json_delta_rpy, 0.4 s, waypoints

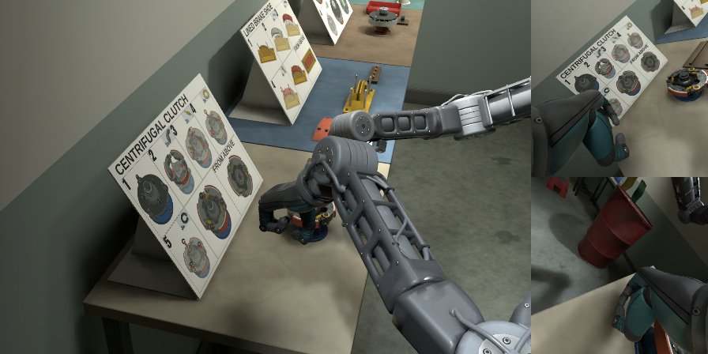R 454 -34 0, 16 11 -98, -55 84 1, 0, tips 18 39 106, 19 51 107, 6 44 65, -10 42 58. L 520 226 160, 0 1 -100, -95 30 0, 7, tips 17 -31 107, 18 -63 108, 6 -43 74, -10 -40 66. Base. Camera 290 990 802, 28 -79 -55, -94 -34 1

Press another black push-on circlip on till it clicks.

{"right": {"position": {"x": -1.8, "y": -1.8, "z": 29.2}, "grip": 0.09, "thumb": {"thumb_x": 0.0, "thumb_y": -9.0, "thumb_z": 1.0}, "index": {"index_x": -1.0, "index_y": 13.0, "index_z": 1.0}, "middle": {"middle_x": 0.0, "middle_y": -1.0, "middle_z": 9.4}, "ring": {"ring_x": 0.0, "ring_y": -1.8, "ring_z": 7.9}}, "left": {"position": {"x": 0.1, "y": 0.0, "z": 0.1}, "thumb": {"thumb_x": 0.0, "thumb_y": 0.1, "thumb_z": 0.0}, "index": {"index_x": -0.1, "index_y": -0.5, "index_z": -0.2}, "middle": {"middle_x": -0.3, "middle_y": -0.4, "middle_z": -0.4}, "ring": {"ring_x": 0.0, "ring_y": -0.2, "ring_z": -0.1}}}
